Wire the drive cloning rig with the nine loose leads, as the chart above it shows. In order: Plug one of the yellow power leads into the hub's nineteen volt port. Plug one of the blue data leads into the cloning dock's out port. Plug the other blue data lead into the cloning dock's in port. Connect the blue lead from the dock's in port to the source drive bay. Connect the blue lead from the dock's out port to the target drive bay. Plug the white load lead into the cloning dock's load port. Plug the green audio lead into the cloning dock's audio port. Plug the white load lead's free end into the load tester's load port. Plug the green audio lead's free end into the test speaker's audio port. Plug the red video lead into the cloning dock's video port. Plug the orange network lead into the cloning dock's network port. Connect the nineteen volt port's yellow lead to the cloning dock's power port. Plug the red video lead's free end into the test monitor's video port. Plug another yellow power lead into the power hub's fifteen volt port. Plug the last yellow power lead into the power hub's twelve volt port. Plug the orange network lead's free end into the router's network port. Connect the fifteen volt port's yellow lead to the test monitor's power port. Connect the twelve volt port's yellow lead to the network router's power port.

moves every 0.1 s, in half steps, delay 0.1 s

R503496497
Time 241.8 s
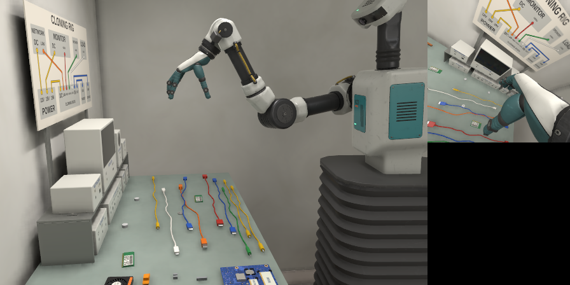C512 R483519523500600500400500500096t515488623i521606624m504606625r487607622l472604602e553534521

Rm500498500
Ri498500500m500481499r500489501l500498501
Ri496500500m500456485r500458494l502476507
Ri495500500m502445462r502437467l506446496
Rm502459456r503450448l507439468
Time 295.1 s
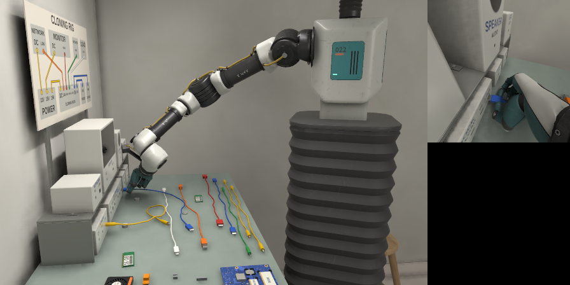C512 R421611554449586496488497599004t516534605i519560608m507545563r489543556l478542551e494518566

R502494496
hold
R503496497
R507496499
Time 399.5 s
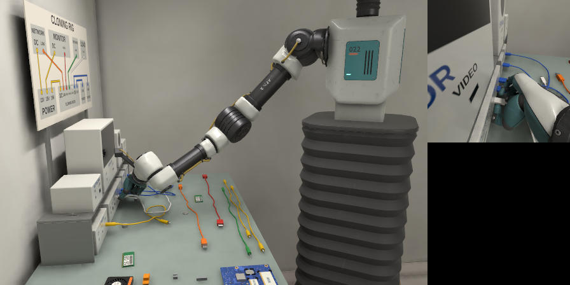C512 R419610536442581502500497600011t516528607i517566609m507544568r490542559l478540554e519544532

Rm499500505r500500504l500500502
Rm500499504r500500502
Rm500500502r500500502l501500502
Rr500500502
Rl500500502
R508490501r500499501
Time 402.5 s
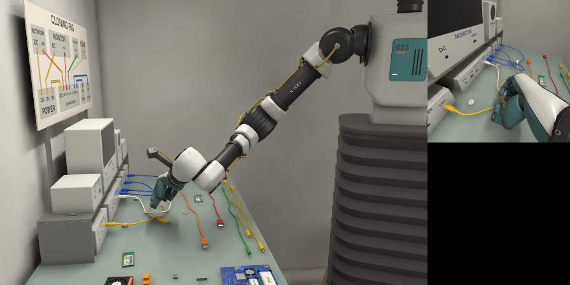C512 R453601496449586494486498599009t517530607i517565608m506544574r490540566l478539559e538543528

hold
hold
hold
hold
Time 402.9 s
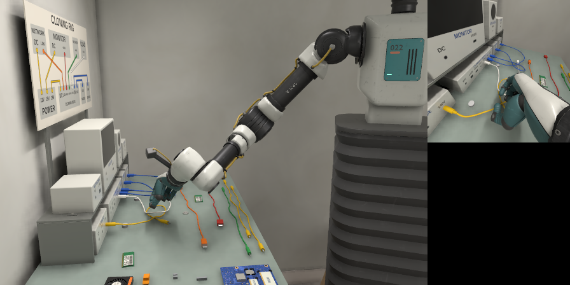C512 R454601496449586494486498599009t517530607i517565608m506544574r490540566l478539559e538543528

hold
R518498493500490500500
R543496481500478500500
R571496467500462500500
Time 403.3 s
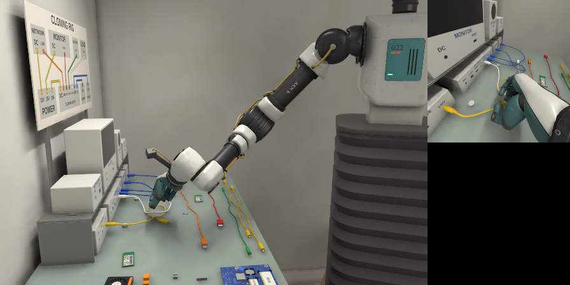C512 R454601495449586493484498599009t517530607i517565608m506544574r490540566l478539559e538543529

R590498458498452499500
R604502451498442499500
R612502446498436499500
R618502444498434499500
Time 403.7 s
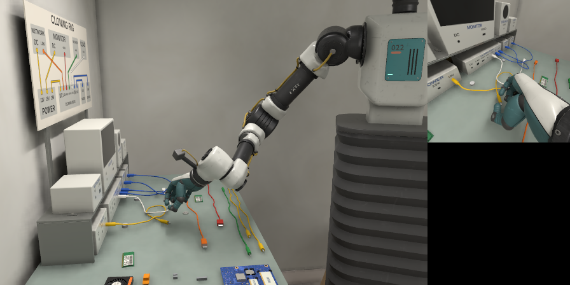C512 R470602488454586478455499589009t517530607i517565608m506544574r490540566l478539559e544543542

R618502442498434499500
R619502440498432499500
R617502439498432499500
R617506439498432499500
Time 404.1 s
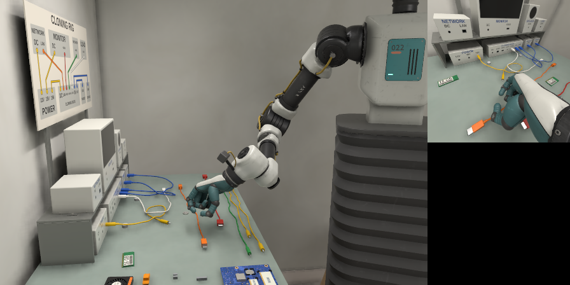C512 R493602476468586460421499562009t517530607i517565608m506544574r490540566l478539559e558546553

R615512440498432499500
R601526443498438499500
R580538451498448499500
R554542460498462499500
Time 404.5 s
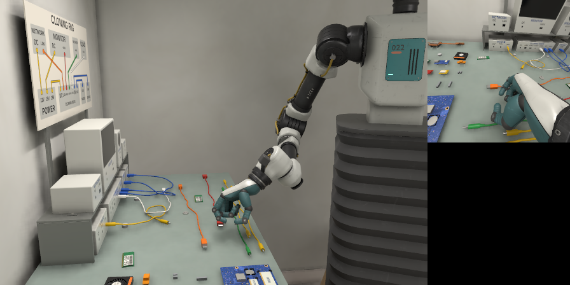C512 R516605465488586450403500523009t517530607i517565608m506544574r490540566l478539559e574549557

R532538472500474500500
R515524485500486500500
hold
hold
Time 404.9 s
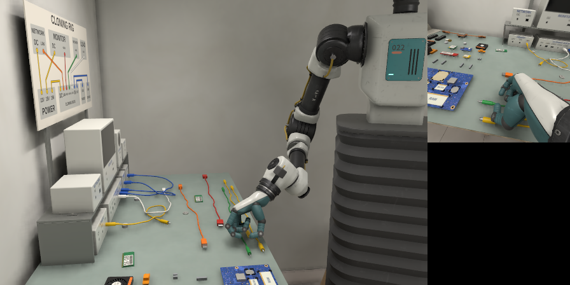C512 R524612460498586449400500503009t517530607i517565608m506544574r490540566l478539559e581552555

R501498498
hold
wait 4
R500500496
hold
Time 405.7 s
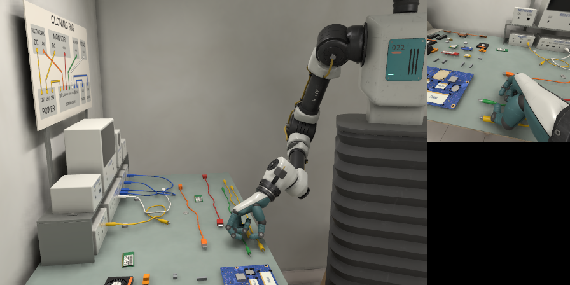C512 R524612460498586448400500503009t517530607i517565608m506544574r490540566l478539559e581552555

hold
hold
R500500489507500499500
R502502479515500500500
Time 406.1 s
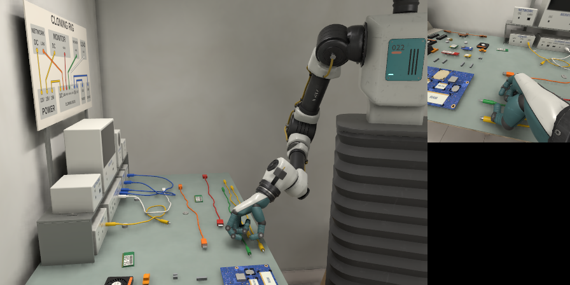C512 R524613459499586449400500503009t517530607i517565608m506544574r490540566l478539559e581552554

R503502468520500500500
R505504467522502499500
R503504467524502499500
R503504468524502499500
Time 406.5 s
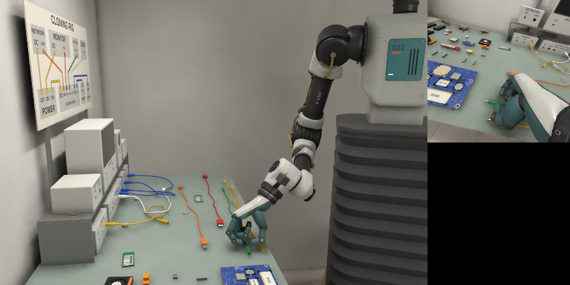C512 R524614455499592460400500504009t517530607i517565608m506544574r490540566l478539559e584557546

R503504473522500499500
R504502476516500498500
R503500484511500500500
hold
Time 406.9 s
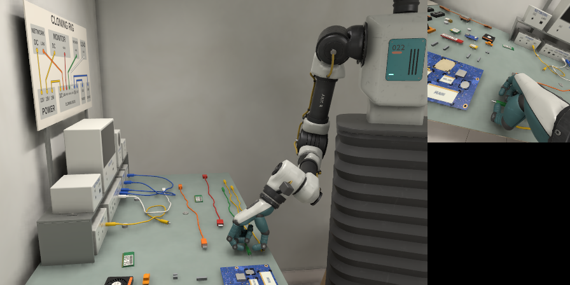C512 R525615450499596472400500504009t517530607i517565608m506544574r490540566l478539559e586562535

hold
hold
R501500498
R501504498
R502508496
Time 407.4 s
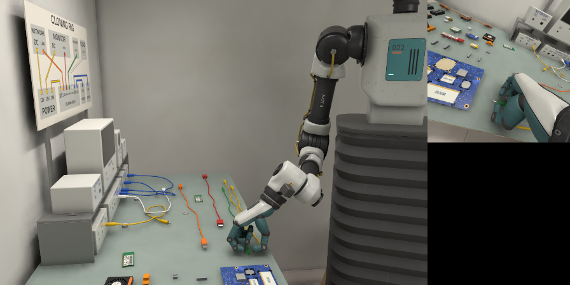C512 R525615450499596474400500504009t517530607i517565608m506544574r490540566l478539559e587562533

R502508496
R502510496
R501510498
R501510498
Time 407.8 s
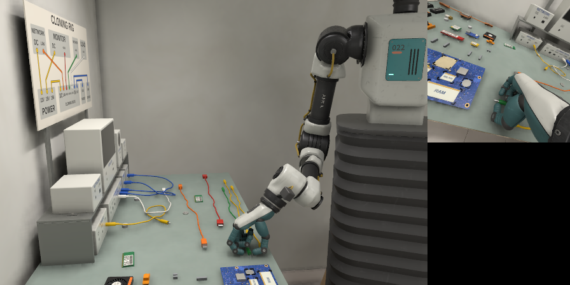C512 R525618450499596473400500504009t517530607i517565608m506544574r490540566l478539559e587563533

R501498498t501499500
hold
hold
hold
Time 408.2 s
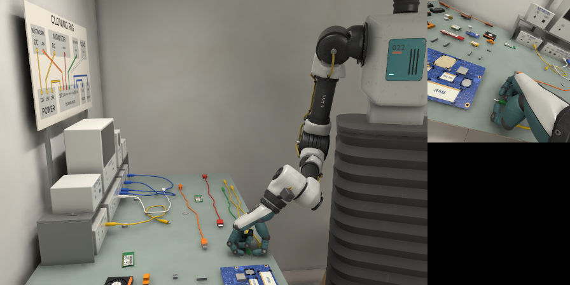C512 R525618449499596473400500504010t518529607i517565608m506544574r490540566l478539559e587563533

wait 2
R503498499498500499500
R504496502491502501500
R504496506485502500500
R504496506480500500500
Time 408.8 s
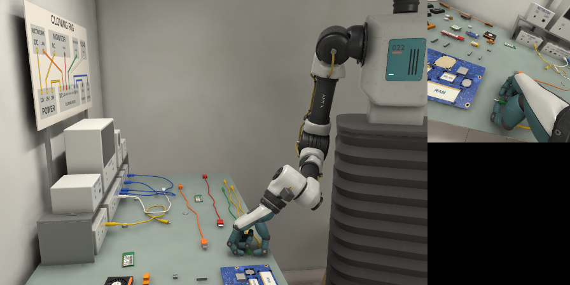C512 R525618449499596471400500504010t518529607i517565608m506544574r490540566l478539559e587562533

R504498506478500501500
R504498506478500501500
R504500506480500502500
R504500506480500500500t499500500
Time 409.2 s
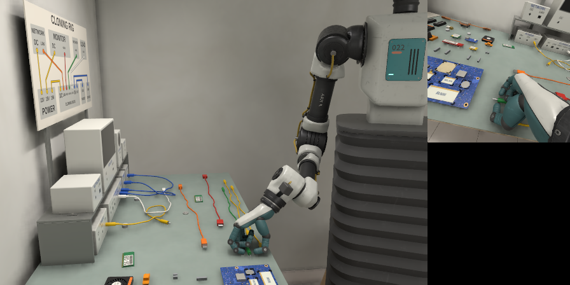C512 R525618450498591458400500505010t518529607i517565608m506544574r490540566l478539559e587560540

R503502503482500501500
hold
Rm500500501
Rt498501500
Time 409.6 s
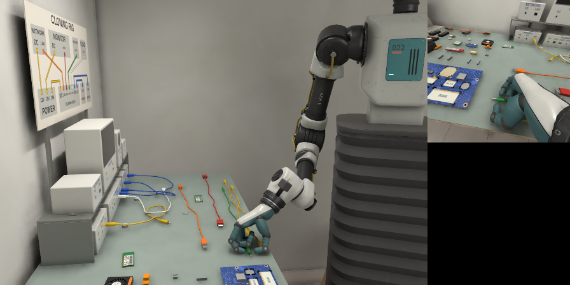C512 R525618451498586448400500505011t518529607i517565608m506544573r490540566l478539559e586558544

Rt499506500i501495500
hold
Rt500504500i501495500
Ri500495500
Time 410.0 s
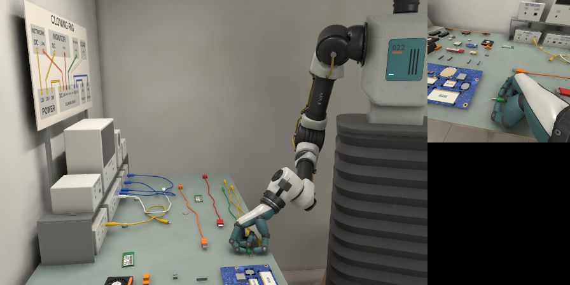C512 R525618451498586448400500505004t517533607i518561608m506543573r490540566l478539559e586558544

Rt500501500i500495500
Rt500502500i501495500
Rt500503499i500500499
hold
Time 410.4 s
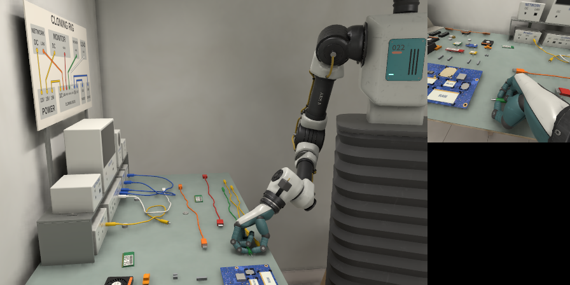C512 R525618451498586448400500505000t518535607i519557609m506543573r490540566l478539559e586558544

Rt500502498i500495498m500501500
Rt500504497i501491497m500500497r500500497l501500498
Rt501507496i502489495
Rt501509495i502490494m500500497r500500497l501500497
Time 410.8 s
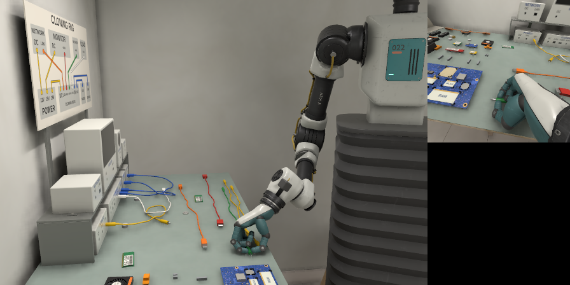C512 R525618451498586448400500505000t518535606i519556608m506544572r490540565l479539559e586558544

Rm500500497r500500497
Rm500500497l500500498
Rt500506497i501493496m500500497r500500497l500500498
Rt500504499i501495498m500500497l500500498
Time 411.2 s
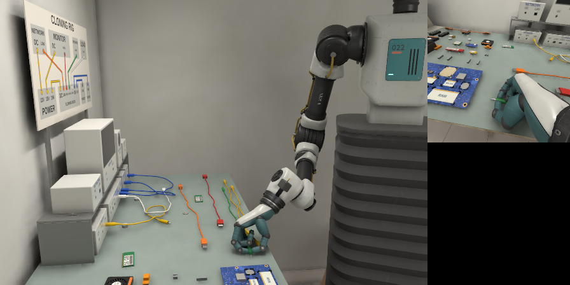C512 R525618451498586448400500504000t518536606i519555608m506544568r490540561l479540556e586558545

Rt500504498
Rt500502499i501498499m500500499
Rt500497501i500504499m500501503r500500503l500500502
Rt500494501i499509499m500500506r500500504l500499505
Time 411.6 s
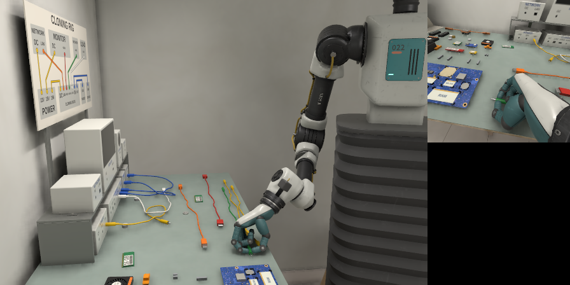C512 R525618451498586448400500505000t518535606i519555608m506544566r490540559l479540554e586558545

Rt499494500i498510500m500500506
Rt499494500m500500506r500500502l500500504
Rr500500502
Rr500500502
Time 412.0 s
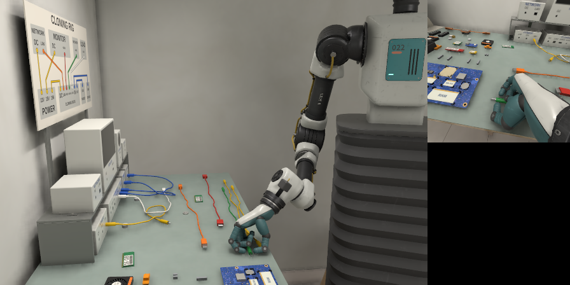C512 R526618451498586448400500505010t518530606i518565607m506544572r490540563l478539559e586558544

Rt500501500
R501500498t500501500i500499500r500500501
Rm499500502
hold
